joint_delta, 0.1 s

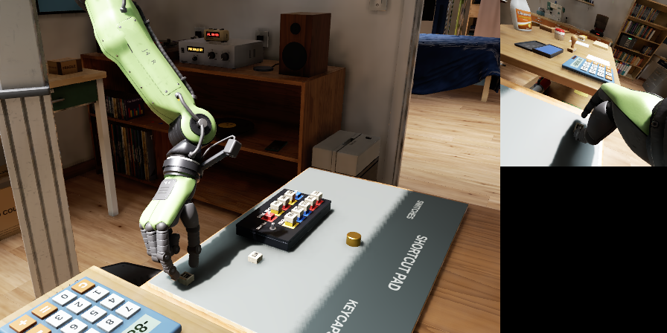R joints -12 32 36 -53 155, 76 -593 39, 11 -27 -96, -88 -48 3, 14, tips 15 26 125, 15 67 126, 7 43 74, -10 41 66. Torso joints 918. Base. Camera -91 -1170 445, 41 83 -37, 90 -44 0

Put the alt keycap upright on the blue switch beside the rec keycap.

R525496449537490495t500505500i500495500m500500500r500500500 B500500500
